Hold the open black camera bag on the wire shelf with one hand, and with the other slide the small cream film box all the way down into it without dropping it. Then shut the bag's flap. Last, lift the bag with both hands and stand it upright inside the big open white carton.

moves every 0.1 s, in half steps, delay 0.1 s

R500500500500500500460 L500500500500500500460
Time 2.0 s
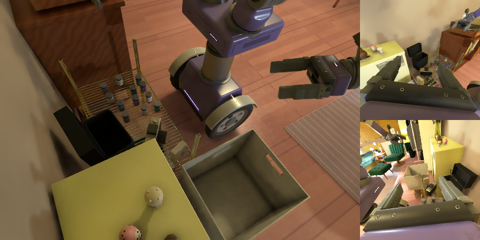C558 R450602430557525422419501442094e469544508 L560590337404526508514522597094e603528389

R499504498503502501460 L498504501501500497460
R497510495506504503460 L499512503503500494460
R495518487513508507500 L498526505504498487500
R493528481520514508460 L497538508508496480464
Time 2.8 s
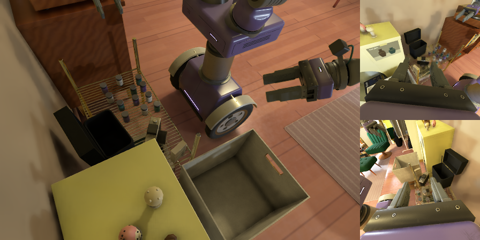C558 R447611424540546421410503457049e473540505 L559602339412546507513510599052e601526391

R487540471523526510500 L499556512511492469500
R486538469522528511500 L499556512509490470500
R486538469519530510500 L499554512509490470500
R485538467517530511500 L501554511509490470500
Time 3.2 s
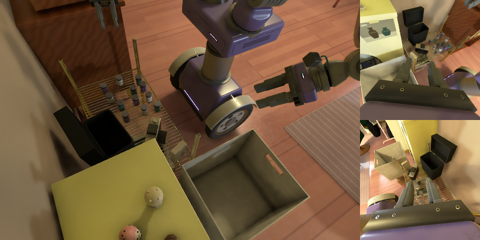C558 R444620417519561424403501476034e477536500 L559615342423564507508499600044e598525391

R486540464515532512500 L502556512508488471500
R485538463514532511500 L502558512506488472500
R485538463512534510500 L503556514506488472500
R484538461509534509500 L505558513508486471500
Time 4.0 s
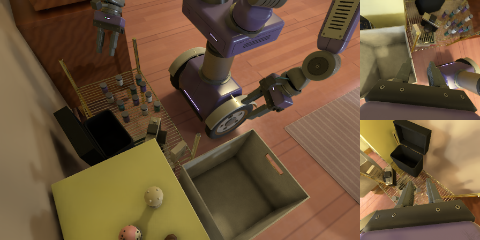C558 R439636402479574436403490520034e475541490 L560638347452588502487490599044e594525390

R482524460500528504500 L508548512502486481500
R487534444499534503500 L514560513500482478500
R487538435496538500500 L521566514498480479500
R486536433495536498500 L525564514497478486500
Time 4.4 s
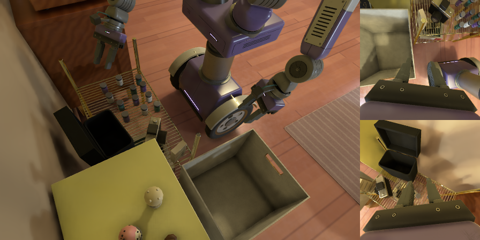C558 R436642392464573442410488542034e467555489 L562649350465594498474492596044e592528386

R488534438495530498500 L529556512495480494500
R491532444494526497500 L530550509494482501500
R490532446494524497500 L530550509493484504500
R487540439492526497500 L526558507493486504500
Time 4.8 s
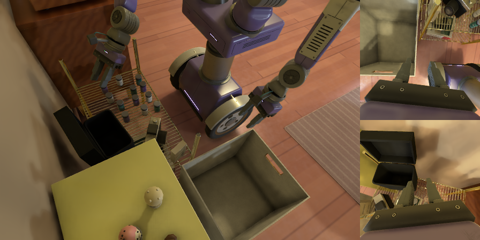C558 R433650379453572449422493562034e469568475 L569661352469595490460497592044e597534381

R486550433491526496500 L523562501494486505500
R483560437492524497500 L515562499494490505500
R479564446493518499500 L505558497495494503500
R483556464496512500500 L498546496496496502500
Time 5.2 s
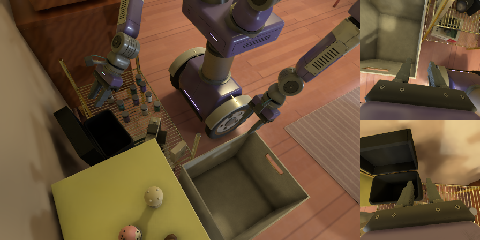C558 R430661366446571454435499576034e477585460 L573675353468593483453499588044e621552379

R487538480 L496530497
R493516490 L500514500
R495506496498500501500 L500504500
hold
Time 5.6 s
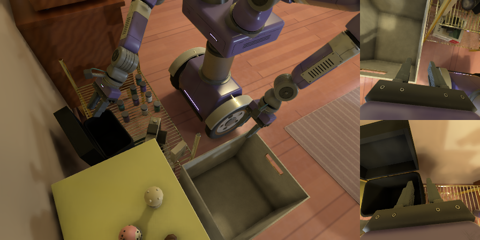C558 R428669362444570456437500578034e485599453 L572681353467593482451500587044e627562378

hold
L500502500
R500508500e496508502 L500510500e496508497
R500524500e496524502 L500524500e497522499
R500540500e498538501 L500538500e498538501
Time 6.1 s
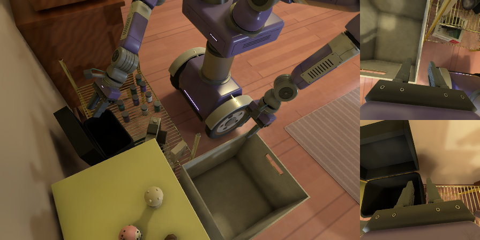C558 R428669361444570455437500578034e485600453 L572682353467593482451500587044e626563378

R500546500e500544500 L500546500e500544500
R500544500e498542501 L500544500e500542500
R500534500e498534501 L500534500e500534500
R500516500 L500516500e500516500
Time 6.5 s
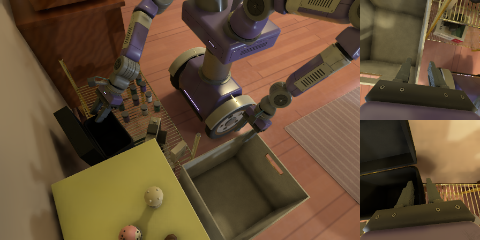C558 R428679362444570455437500578034e485610453 L572691353467593482451500587044e626572378

L500504500
R500500500
hold
hold
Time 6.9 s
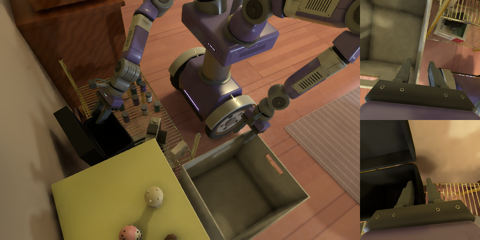C558 R428681362444570455437500578034e485612453 L572693353467593482452500587044e626574378

R500500500500500500474 L500500500500500500462
hold
hold
hold
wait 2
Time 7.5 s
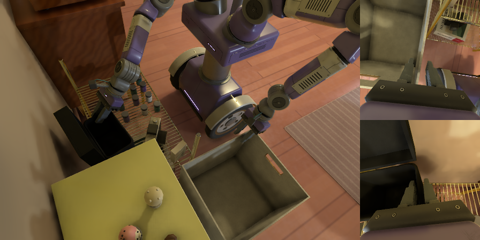C558 R428681362444570455437500578016e485612453 L572693353467593482451500587025e626574378

hold
hold
hold
L500500500500500500497
L500500500500500500497
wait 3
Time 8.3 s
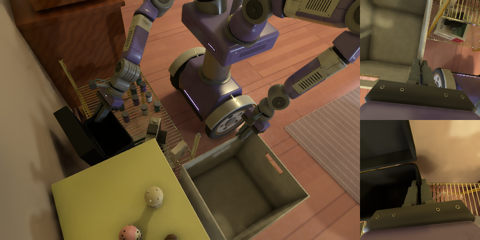C558 R428681362444570455437500578012e485612453 L572693353467593482451500587009e626574378

L499500498
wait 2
R499500503 L492500502500496500500
R498500505 L485500506500492500500
R498500510 L476500510500488500500
R496500513 L469500514500484500500
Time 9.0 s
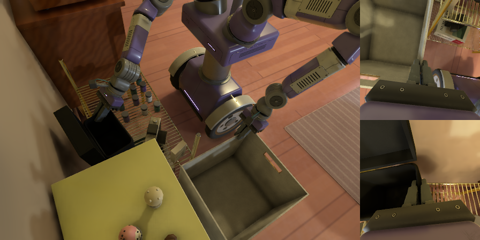C558 R428681362444570455437500578012e485611453 L570693353468593480448500585009e627575378

R497500515 L464500512501482502500
R497502515 L465500511501482502500
R498502514 L464500509500484500500
R498502514 L463498510500482500500
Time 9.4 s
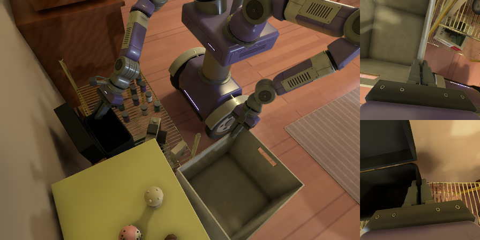C558 R427681365444570455437500578012e482608456 L563693356471593477437500578009e630582378

R497500515 L463498510500482500500
R497500515 L464498509500484500500
R496500513 L463498506500484500500
R497500513 L463498506500482500500
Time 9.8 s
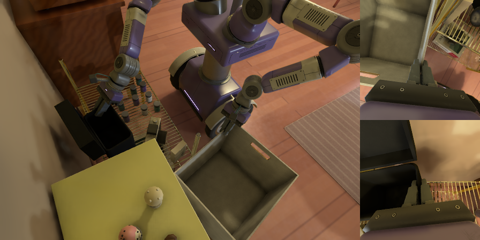C558 R426681368444570455437500578012e479605458 L555693358475593473428500569009e628590375

R498500514 L463500503501482502500
R497500515 L465498502501484502500
R497500511 L473500500500486500500
R499500507 L480498501498490501500
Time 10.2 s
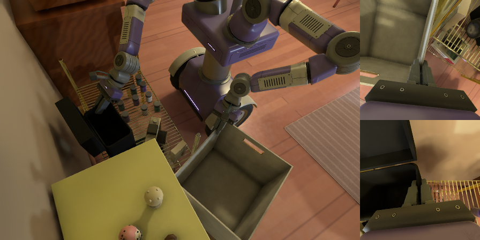C558 R426681371444570455437500578012e476603461 L547693358478593470419500559009e623596370

hold
R498500501
hold
hold
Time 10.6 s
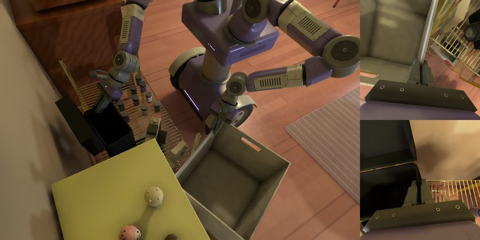C558 R426681372444570455437500578012e476603461 L545693359478593469418500557009e621599369

L501500497500496500500
L501500497500494500500
L503500496499490498500
L504498495499488498500e503512501
L505498497499488498500
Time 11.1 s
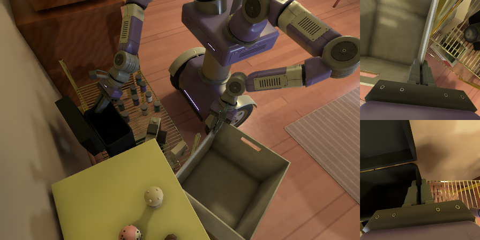C558 R426681372444570455437500578012e476603461 L545693359479593469416499555009e621599369

L506500499499488498500
hold
L504500500
hold
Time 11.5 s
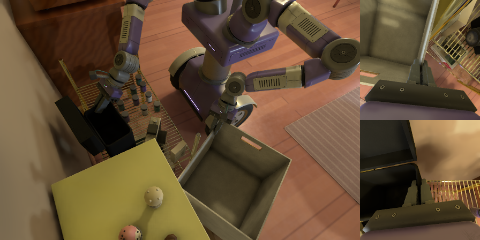C558 R426681372444570455437500578012e476603461 L545693358480593468414499551009e622601369

hold
L504498498499496498540
L502498499499496498540
L502500499499496498540
L502500499499496498540
L504498498499496498540
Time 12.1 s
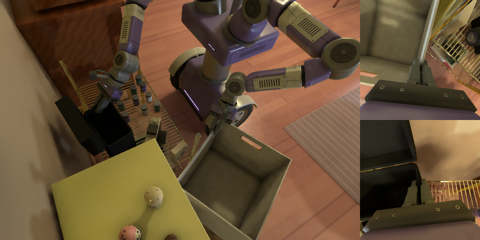C558 R426681372444570455437500578012e476603461 L546693358480593468414499551013e622601369

L500498500499498498529
hold
hold
hold
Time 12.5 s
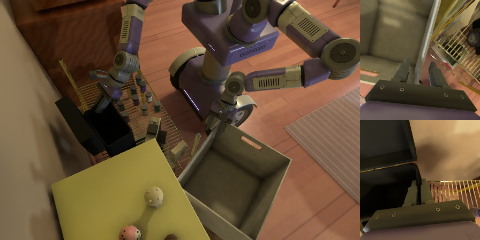C558 R426681372444570455437500578012e476603461 L546693358482593468413500550049e621601369

hold
L500492500
L498476501
L494452497500502500500
L486428489502504499500
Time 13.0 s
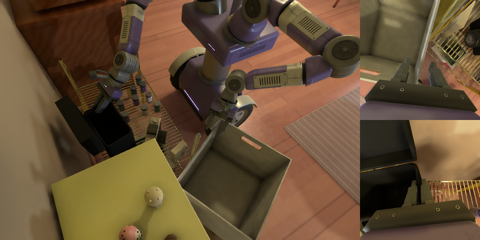C558 R426681372444570455437500578012e476603461 L546689358482593468413500550049e621599369

L476414479505510497500e474408502
L462410470508516494500e465406502
L448416461508518494500e454424499
L437424456508522494500e450446494
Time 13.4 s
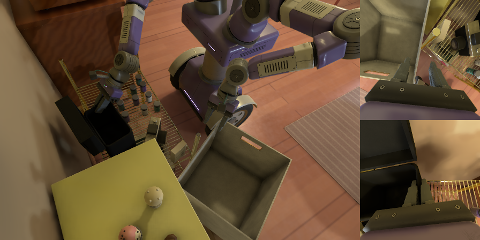C558 R426681372444570455437500578012e476603461 L539671352482595473418501557049e616580369

L428438452509520495500e445474486
L420454449507516496500e438502476
L412480451504510498500e432526468
L409510455500504500500e423544465
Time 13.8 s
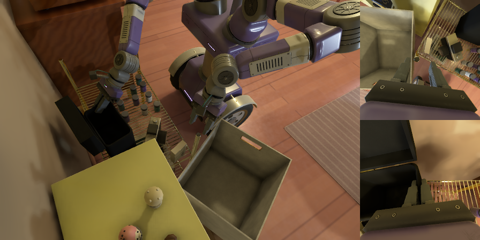C558 R426681372444570455437500578012e476603461 L522658342482596480426500568049e604574366

L422540462
L445568472498500501500
L468572483
L487558493
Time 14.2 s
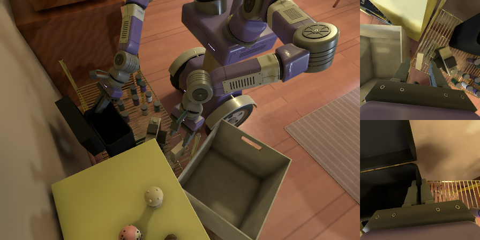C558 R426681372444570455437500578012e475603461 L507668334482596481427500569049e588585360

L497536499
L500516500
hold
hold
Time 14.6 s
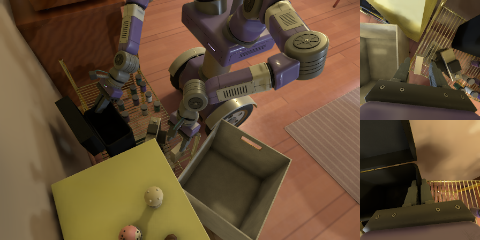C558 R426681372444570455437500578012e476603461 L506675334481596480427500569049e585590358

L502512499
L502528499e501524497
L502546499
L502558499
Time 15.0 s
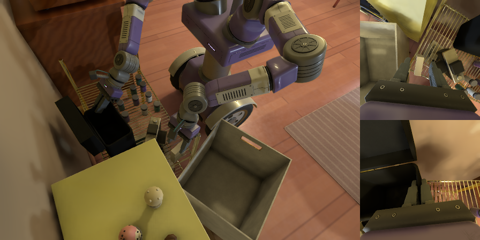C558 R426681372444570455437500578012e476603461 L506679334481596480427500569049e585592358

L500554500498500501500
L500542500
L501532502
L500526500
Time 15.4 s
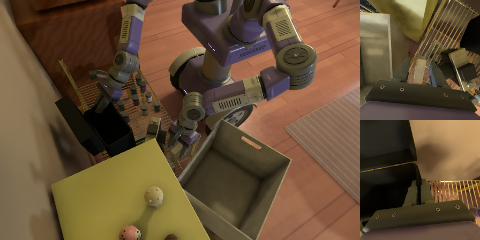C558 R426681372444570455437500578012e475603461 L507690334481596479427500569049e584599358

L500514500
L500504500
hold
hold
L500500500500500500471
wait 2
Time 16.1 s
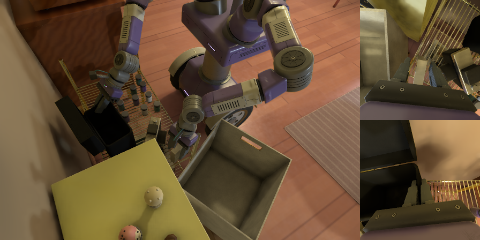C558 R426681372444570455437500578012e476603461 L507692334481596479427500568049e583602358

hold
hold
hold
hold
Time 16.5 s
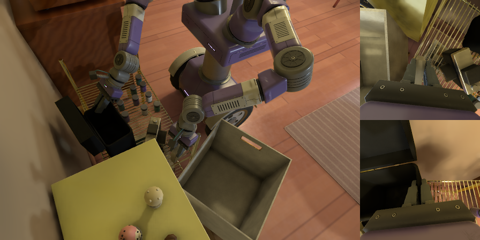C558 R426681372444570455437500578012e476603461 L507692334481596479427500568023e583602358

L500500500500500500497
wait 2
L500486500
L500468500
L497444499e507472501
L494426501501498497500
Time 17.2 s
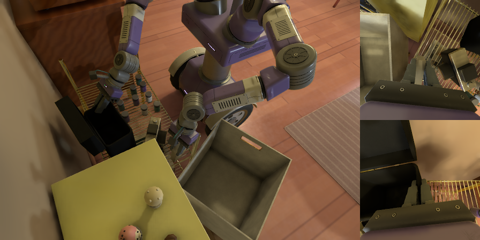C558 R426681372444570455437500578012e476603461 L507688334481596479427500568023e584599358

L485414501501496493500
L474408502499494489500
L459414503499490485500
L445424506497486481500
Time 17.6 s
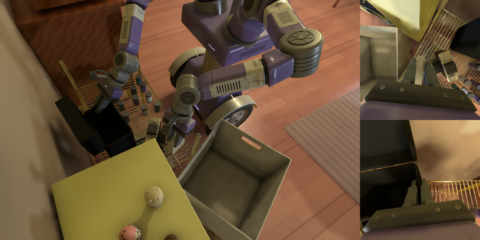C558 R426681372444570455437500578012e476603461 L502669334487597478425505566023e581588358

L430436509497484486500e412486512
L422446511497480495500
L417454514498478501500
L412454516497478504500
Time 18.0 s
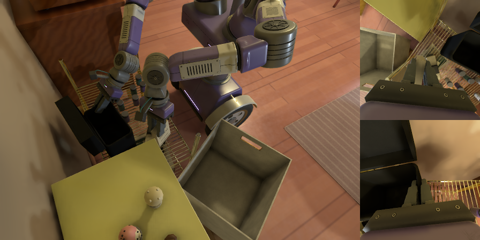C558 R426681372444570455437500578012e476603461 L487655336498597476417512555023e563584361

L410458517497478506500
L410462517498478510500
L407466517499478512500
L407472517497476513500
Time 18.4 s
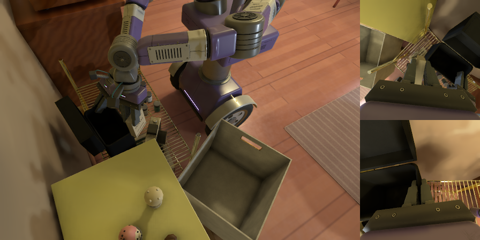C558 R426681372444570455437500578012e476603461 L467646340497597475409508540023e544584368

L412488516497478511500
L423504513498480510500
L450516508499488507500
L477524503499494503500
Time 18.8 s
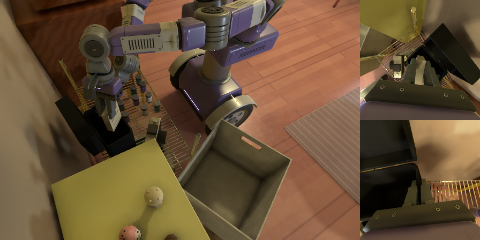C558 R426681372444570455437500578012e476603461 L449645343494596473403501525023e526588379

L493516499
hold
hold
L502500499
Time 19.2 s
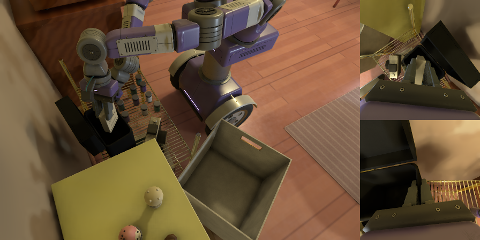C558 R426681372444570455437500578012e475603461 L447647344494596473403501523023e522591382

hold
hold
L500512500
L500530500
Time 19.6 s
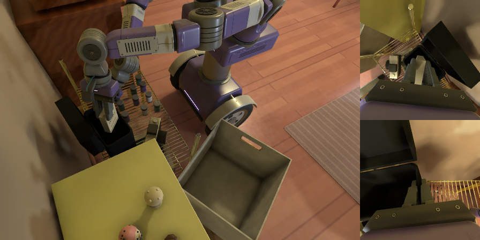C558 R426681372444570455437500578012e475603461 L447648343494596473403500523023e522591382

L500552500
L501570502
L499582503
L500590500
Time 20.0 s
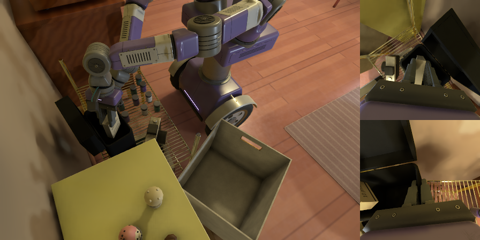C558 R426681372444570455437500578012e476603461 L447660344494596473403501523023e522596381

L500592500
L500590500
L500578500
L500564500
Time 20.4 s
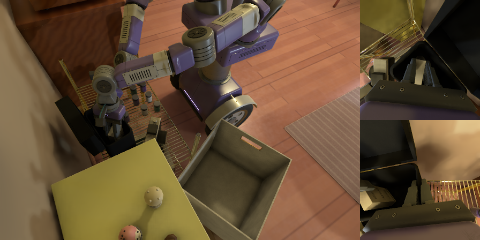C558 R426681372444570455437500578012e475603461 L447680344494596473403501523023e520607383

L500544500
L500528500
L500518500
L500514500
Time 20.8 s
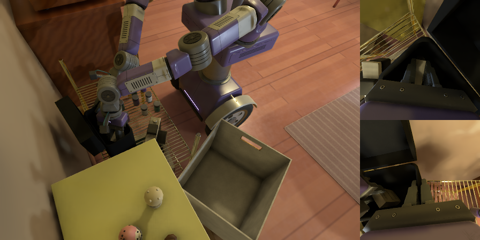C558 R426681372444570455437500578012e475603461 L448689344494596473403501523023e518614387

L498508501
hold
hold
L502502499500502500515
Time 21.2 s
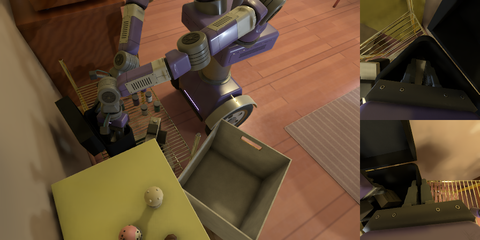C558 R426681372444570455437500578012e476603461 L447691344494596473403501523023e517615388

hold
hold
hold
L500502500
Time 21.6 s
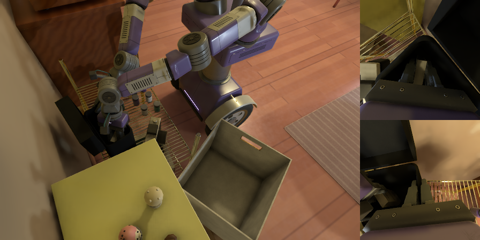C558 R426681372444570455437500578012e476603461 L448691344494596473403501524036e518615388

hold
hold
hold
L500484500
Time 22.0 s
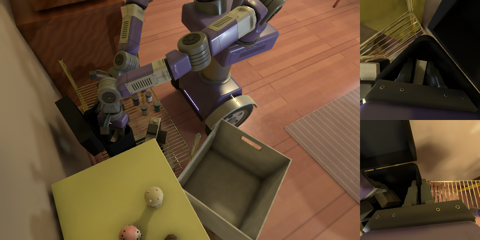C558 R426681372444570455437500578012e476603461 L447691344494596473403501524038e518615388

L500462500
L499434498
L500414500
L500398500501500502500
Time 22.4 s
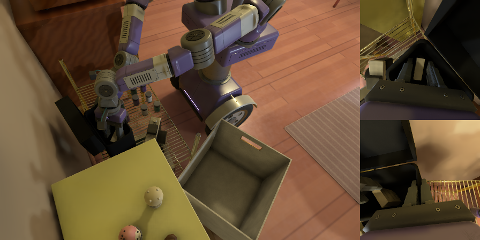C558 R426681372444570455437500578012e476603461 L447680344494596473403500524038e520610384

L499392498499502503500
L496390493497512506500
L493392486494522510500e535444473
L490394480491528514500e540450473
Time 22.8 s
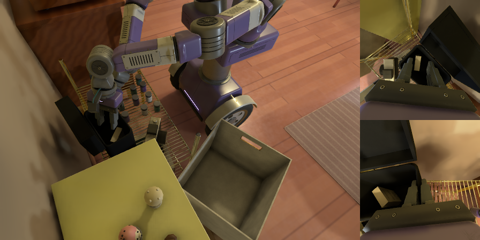C558 R426681372444570455437500578012e476603461 L447657343488595471405497530038e525595379

L487398480489530514500
L486406478486530516500
L484420477484530517500
L477442478484530517500
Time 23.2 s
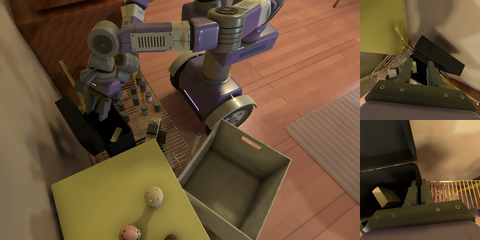C558 R426681372444570455437500578012e476603461 L444635338471590467415491551038e533585374

L467462476481528516500
L458494475478526518500
L450522474478524518500
L440552470477522516500
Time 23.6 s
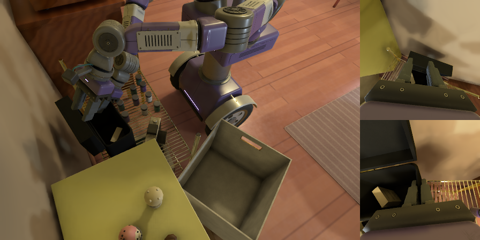C558 R426681372444570455437500578012e476603461 L436630333452579463429490569038e537583372

L432568470477518516500
L435568471482512514500
L443560469488508508500
L462546479
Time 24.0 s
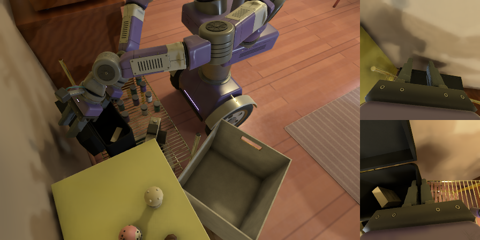C558 R426681372444570455437500578012e475603461 L423643326440568459439494579038e530595375

L486534494
L509510509
L528494524
L541486531
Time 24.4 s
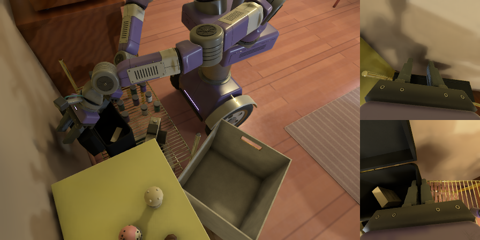C558 R426681372444570455437500578012e476603461 L421648326439567458439494579038e525601379

L546488537e563466456
L543492536
L536498531
L524500521
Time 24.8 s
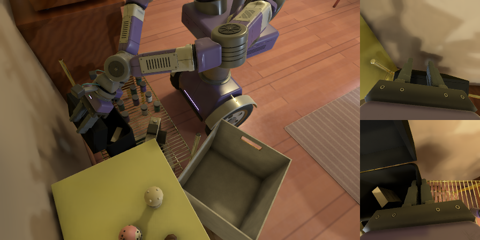C558 R426681372444569455437500578012e475603461 L430645333439567458439494579038e538594369

hold
hold
hold
L500500500
R500500500500500500522
